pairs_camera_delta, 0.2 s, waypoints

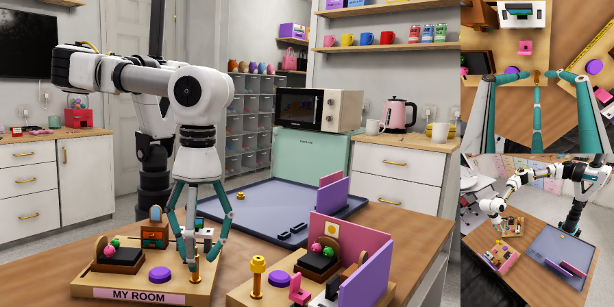R -60 185 616, -3 98 19, 82 13 -56, 38, tips 0 -25 199, 22 12 199, -22 12 199. Base. Camera 374, 3 -98 -20

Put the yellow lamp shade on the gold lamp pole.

position x=+0 y=-5 z=-1 grip=+1 thumb thumb_x=+0 thumb_y=-1 thumb_z=+0 index index_x=+0 index_y=+0 index_z=+0 middle middle_x=+0 middle_y=+0 middle_z=+0 | base forward=+0 left=+0 turn_left=+0.0
